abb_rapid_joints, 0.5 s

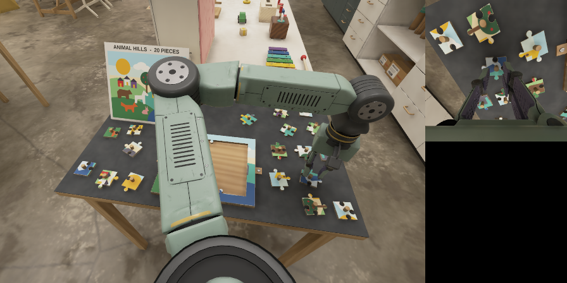R joints -28 102 85 118 77 88 107, 581 -230 52, 0 0 -100, 31 95 0, 26. Torso joints 582. Base. Camera 233 12 529, 65 10 -75, 15 -99 0
MoveAbsJ [-27.5,102.4,85.3,118.4,77.0,88.1,106.7], vmax, fine, tool0;
g_MoveTo 26.1;
Set_torso [582.4];
Set_base [0.0,0.0,0.0];

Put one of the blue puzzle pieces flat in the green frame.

MoveAbsJ [-27.3,100.8,88.0,119.1,79.7,86.4,106.2], vmax, fine, tool0;
Set_base [-0.2,-0.2,0.0];
